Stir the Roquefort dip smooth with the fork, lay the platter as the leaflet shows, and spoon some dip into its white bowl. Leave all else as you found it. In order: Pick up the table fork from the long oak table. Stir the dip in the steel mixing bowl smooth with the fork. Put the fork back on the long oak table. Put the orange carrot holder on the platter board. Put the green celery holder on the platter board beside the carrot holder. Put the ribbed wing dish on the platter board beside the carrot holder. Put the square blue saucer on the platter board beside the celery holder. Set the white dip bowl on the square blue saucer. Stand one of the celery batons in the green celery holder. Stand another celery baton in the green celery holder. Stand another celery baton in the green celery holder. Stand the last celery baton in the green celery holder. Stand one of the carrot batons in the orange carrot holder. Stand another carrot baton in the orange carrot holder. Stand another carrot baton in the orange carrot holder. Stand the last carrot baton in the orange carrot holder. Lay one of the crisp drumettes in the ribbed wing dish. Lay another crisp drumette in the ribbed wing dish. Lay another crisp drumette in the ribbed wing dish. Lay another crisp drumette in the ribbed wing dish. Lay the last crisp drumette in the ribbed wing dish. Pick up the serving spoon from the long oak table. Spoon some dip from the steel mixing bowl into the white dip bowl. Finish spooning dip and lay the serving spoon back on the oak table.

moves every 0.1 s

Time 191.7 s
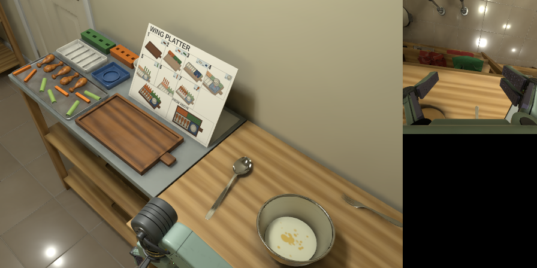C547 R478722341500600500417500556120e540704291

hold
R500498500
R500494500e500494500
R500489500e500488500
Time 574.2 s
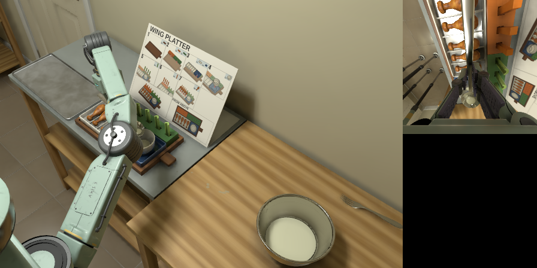C547 R428724486510599487576501565010e449681409

R501496499504500503500
R502493499508500508500
R502491499513500512500
R503487497518500516500
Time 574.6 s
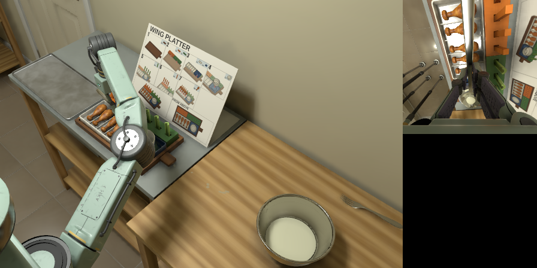C547 R429721486500600499576501565010e460680403

R504483495521500520500
R510479488524500523500
R517478481526500525500
R519478479525500524500e557542441
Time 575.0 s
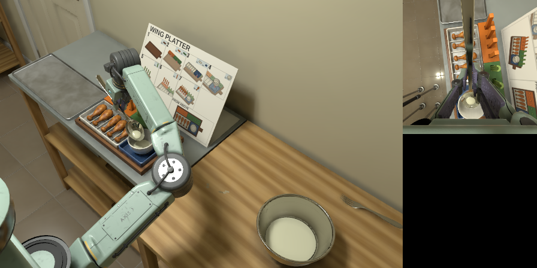C547 R433713481469589533576502566010e487686382

R518479480523500521500
R515482483520499518500
R513485486516499515500
R510488489513500512500
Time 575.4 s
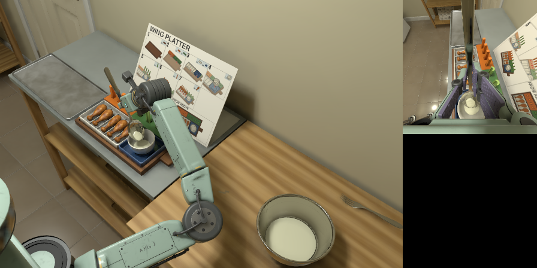C547 R439706473448564556575503566010e502705363

R508491491510500509500
R505494494507500506500
R503497497504499504500
R501498498
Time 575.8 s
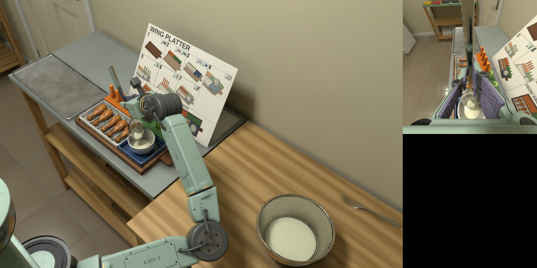C547 R442703471442552562574503567010e504713357

R501499499501500501500
hold
R500501501499500500500
R498502502497500498500
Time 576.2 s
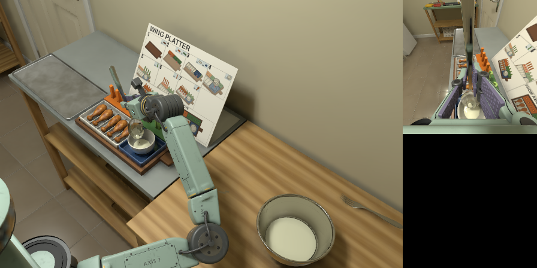C547 R442703471441552563574503567010e504714357

R495505505494500495500
R491510510489500490500
R487514514483500485500
R483518518477500480500
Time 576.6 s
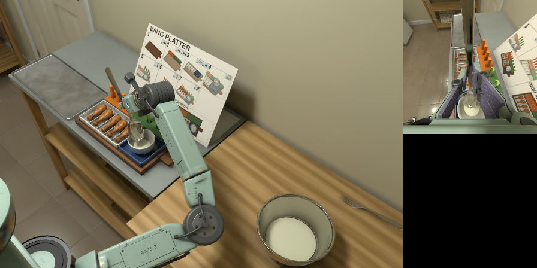C547 R438707474449568553574504567010e501702366

R481521522474501476500
R480522523472501474500
R480522522472500473500
R487522515474500474500
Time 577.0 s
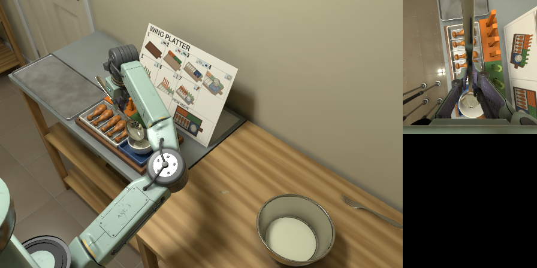C547 R430716484480596518575503566010e477682392

R495522507475500476500
R509518495480501481500
R522512484486501486500
R540506472492502492500
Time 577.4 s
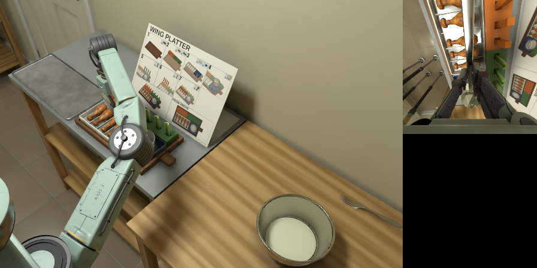C547 R433724482508599490577500564010e457679405

R551500465497503497500
R556497461499504500500
R556496461499504501500
R555496462499503501500
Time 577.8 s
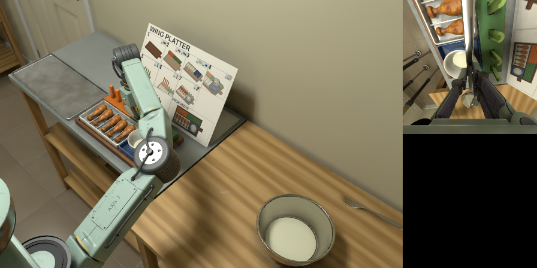C547 R456723467510599487580500560010e476677390

R556497461499503501500
R557496460499503500500
R555496461499503500500
R555496461500504500500
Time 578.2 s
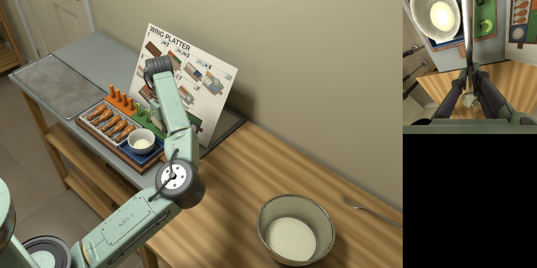C547 R480721451509599486582500557010e491675371

R555497461500504500500
R556496461500503500500
R556496461499503500500
R555497462499504500500
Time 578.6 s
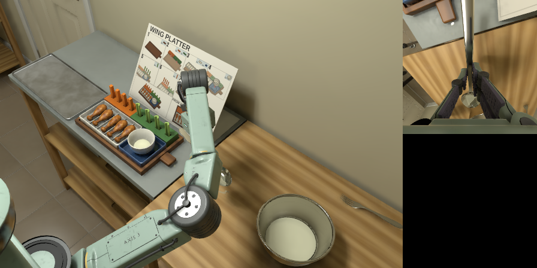C547 R504720434508599486585500553010e498675353

R557497461500504500500
R555496462500503500500
R555496462500503500500
R557497461499504499500
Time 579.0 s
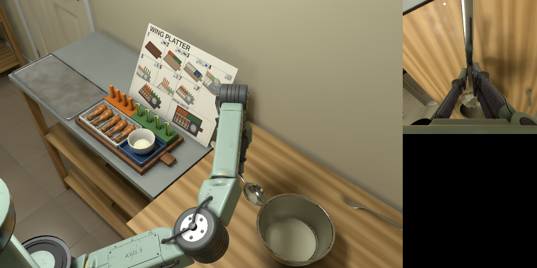C547 R528718418506599486588501548010e502676341

R554498462499504499500
R552502464500503499500
R546505468502502500500
R527500484507502503500
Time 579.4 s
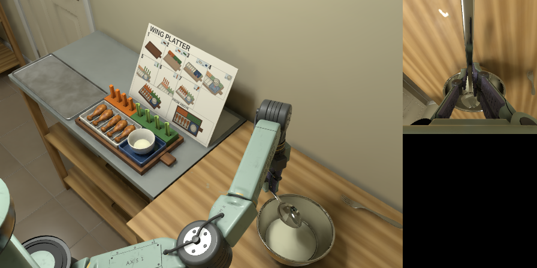C547 R551719403505599487590501544010e503678334

R508491499514501506500
R497484507515500507500
R496483507514500506500
R497488505510500505500
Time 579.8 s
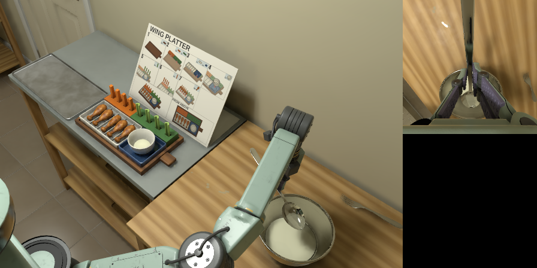C547 R552714403496600507590501543010e504680330

R498492503506500504500
R499495502503500502500
R499498501502500501500
R500499500
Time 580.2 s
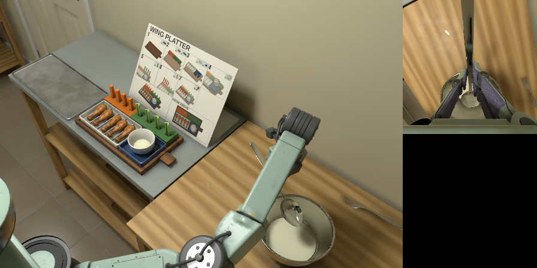C547 R551712404492599513590502543010e504681329

hold
hold
hold
hold
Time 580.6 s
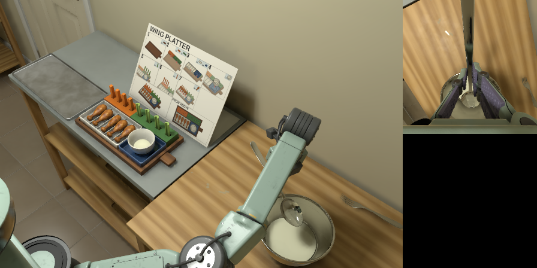C547 R552712404492599514590502543010e504681329

R500500499502500501500
R501500499505500502500
R502501497509500505500
R502502495513500507500
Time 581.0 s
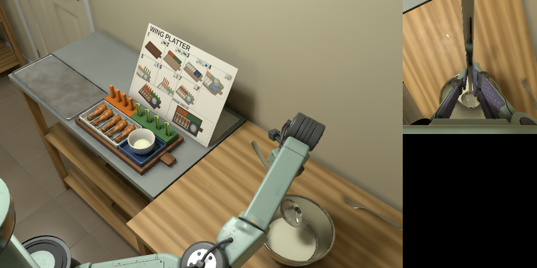C547 R552712404488597521590502544010e505683326

R503503493519500509500
R504502492523500512500
R504502491524500512500
R504502492523500511500
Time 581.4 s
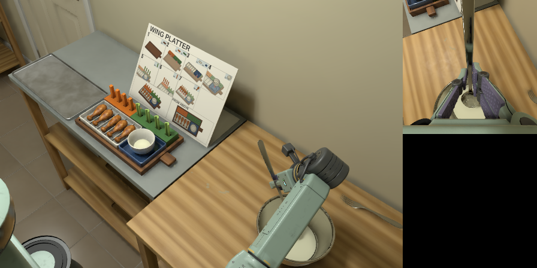C547 R553713401474583549590502544010e506695315

R504501493520500510500
R503502494516500508500
R502509496511500506500
R501515497507500504500
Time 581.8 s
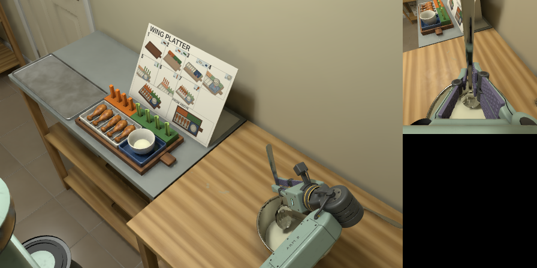C547 R555715398465565567589503545010e507706309

R500515499
R500513499499500499500
R503515495488500493500
R506520489477500488500
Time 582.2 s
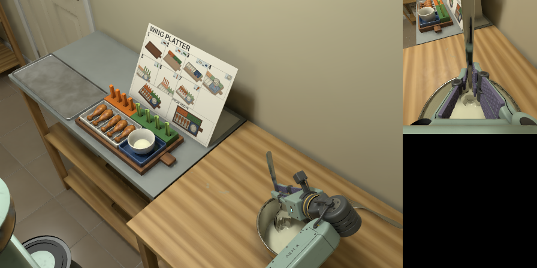C547 R555721397466569564589502545010e506709308

R508523484471500486500
R509523482470500486500
R507513486472500486500
R503499492473500487500
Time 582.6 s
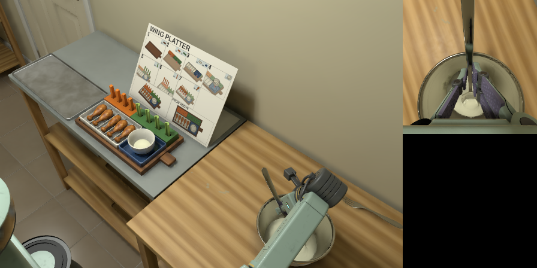C547 R559730390483594530590502544010e506697312

R499489500471500486500
R497485506472500486500
R496483510479500489500
R495482510488500493500
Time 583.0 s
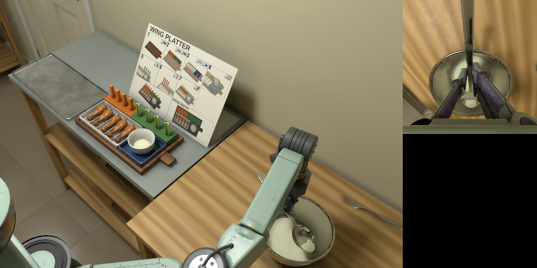C547 R558724392502600493590501543010e505683325

R496488507494500497500
R499495503
R500499501499499500500
R500499499
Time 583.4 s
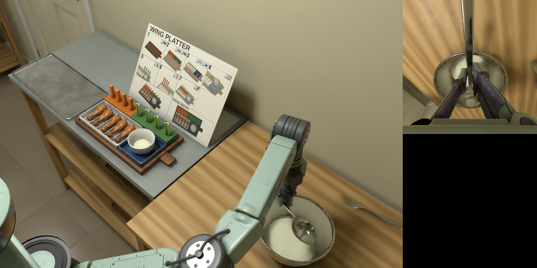C547 R557721394505599488590501543010e504680329

R499499499499500499500
R500499500
R500500500498500499500
R499501501
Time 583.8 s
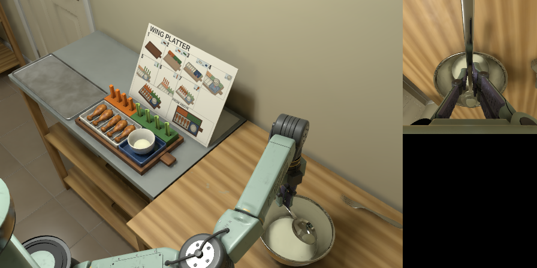C547 R557721393506599486590501543010e504680329

R495500505
R489500512499499500500
R480499522
R471499531500498500500
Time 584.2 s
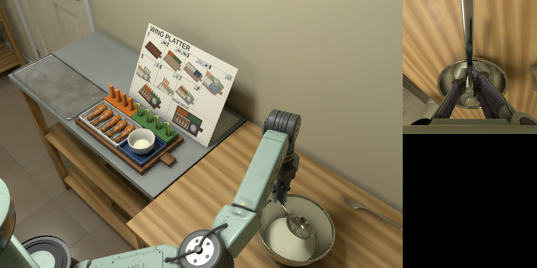C547 R552721398506599485590501544010e504680331

R466499537500497500500
R464499539500497500500
R463499540500498500500
R464499539500498500500
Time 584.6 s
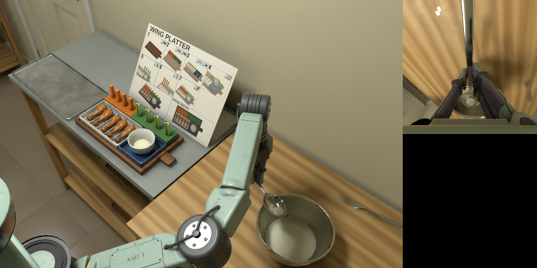C547 R537721414507599485588501548010e502678340

R463498539500497500500
R464499537500497500500
R462499538500497500500
R462499536500498500500
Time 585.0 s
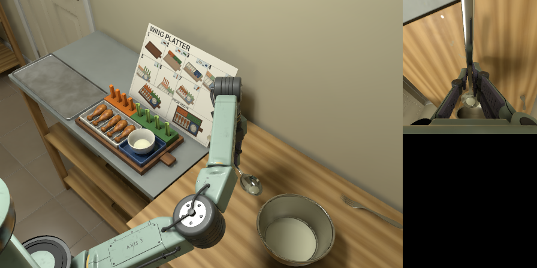C547 R521720431508599485586501551010e500678353

R460499536501498500500
R460499533501497500500
R458498533500497500500
R458498532500498500500
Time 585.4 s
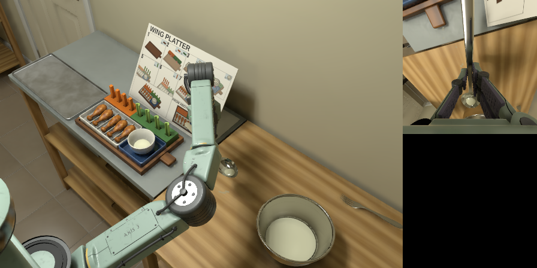C547 R503720445509599486584500554010e495677365

R457499531500498500500
R457499529500497500500
R455499529500497500500
R455499528501497500500
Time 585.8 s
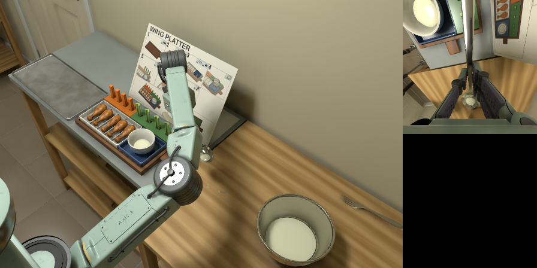C547 R485720458509599486582501557010e487677378

R453499527
R453499525500498500500
R454499524500497500500
R453499523500497500500
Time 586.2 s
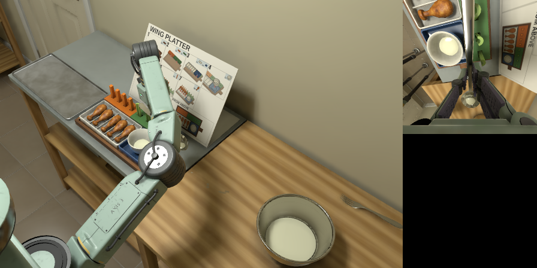C547 R464719469510599486580501560010e476677391

R452499523500498500500
R453499523500498500500
R452499523501497500500
R453500522501497500500
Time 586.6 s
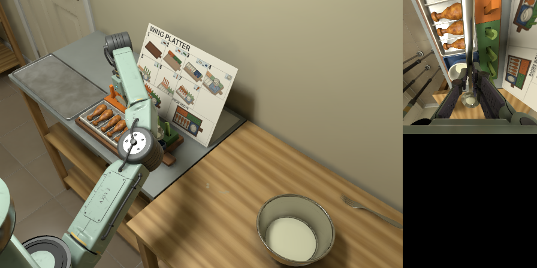C547 R443719479510599486578501563010e461678402

R459501520
R466504517500498500500
R480509510
R490512505
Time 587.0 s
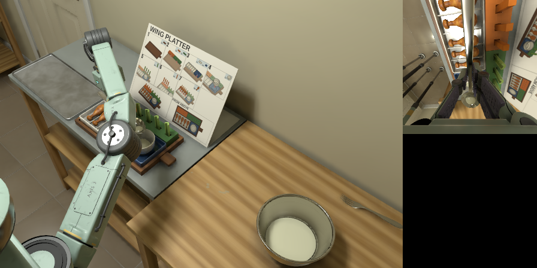C547 R429721485511599487576501565010e448680409

R498509501
R499505500
hold
R500500500
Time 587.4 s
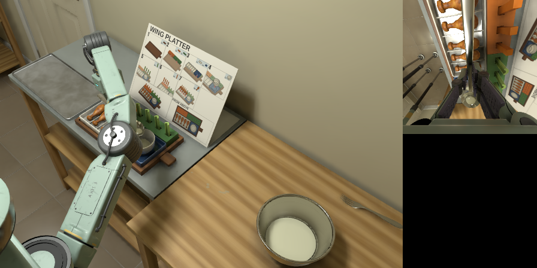C547 R428724486510599487576501565010e449681409

hold
hold
hold
hold
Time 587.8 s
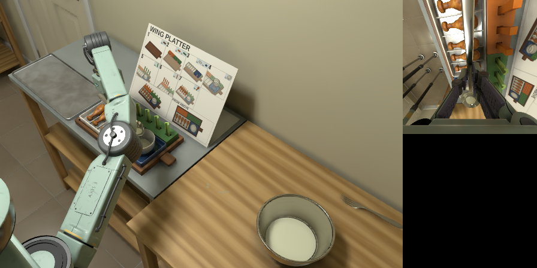C547 R428724486510599487576501565010e449681409

hold
hold
hold
hold
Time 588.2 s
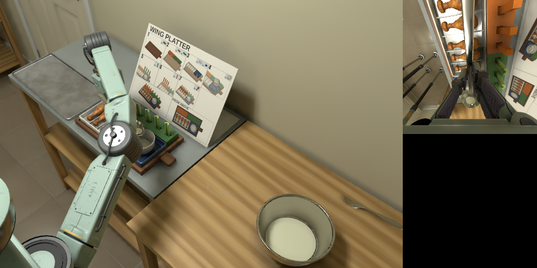C547 R428724486510599487576501565010e449681409

hold
R500499500502500502500
R500497499504500504500
R502493499508500507500
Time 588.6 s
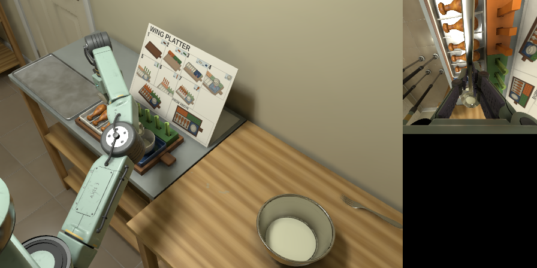C547 R428723486508599490576501565010e452681408

R502490499513500511500
R503486497518500516500
R504483495521500520500e560512461
R510480488524500523500
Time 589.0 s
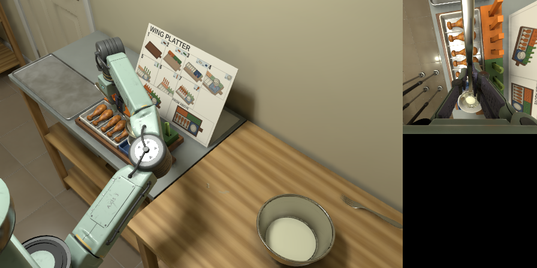C547 R429718484486598515575501566010e473682396

R517478482526500525500
R520477478525500525500
R518479479523500522500
R514483483519500518500
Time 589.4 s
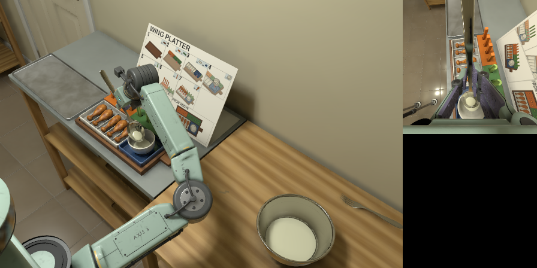C547 R436709476456577547575502566010e497697371

R513485486517500515500
R511487489513499512500
R509490491511499510500
R505494494507500506500
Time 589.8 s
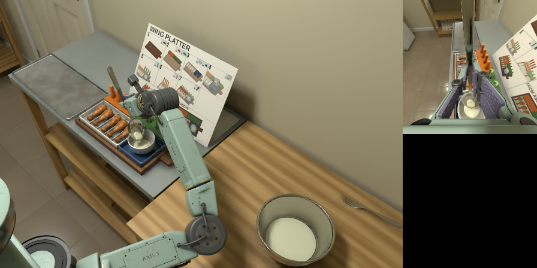C547 R441704471443556561574503567010e503712359

R503497497504500504500
R501498498
hold
hold
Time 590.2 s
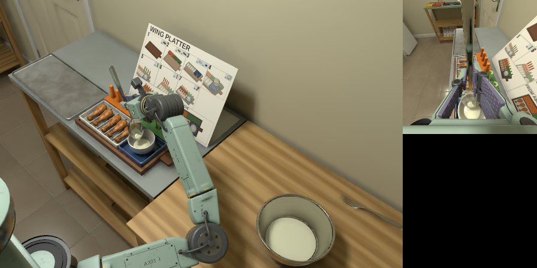C547 R442703470441552562574503567010e504715357

R500501501
R498503503498500498500
R495505505494500495500
R491509509488500490500
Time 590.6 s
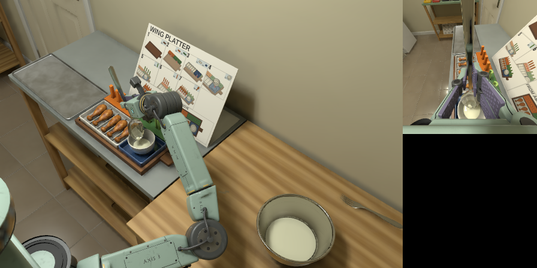C547 R441704471443556560574503567010e503712360

R487513514483500485500
R483518519478500480500
R481521522474501476500
R479522524472501474500
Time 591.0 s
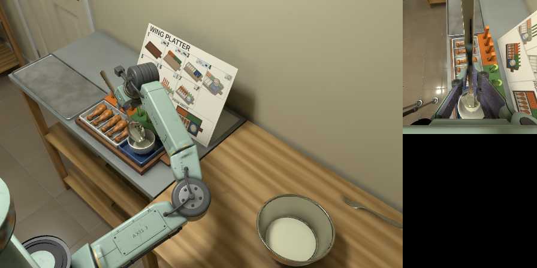C547 R434712479463585537575504566010e492691379

R480522522472500473500
R486523515473500474500
R494522506476500476500
R509518494480500481500
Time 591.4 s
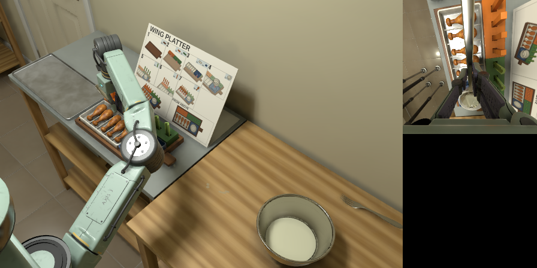C547 R428721485498600500576502565010e461680403

R523512484486501487500
R540505473492503493500
R551500465497503497500
R557497460499503500500
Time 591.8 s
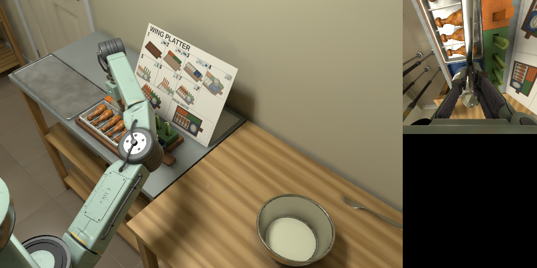C547 R444724475511599487578500563010e467679399

R555496460500503501500
R556496460499504501500
R557496460499504500500
R556497461499503500500
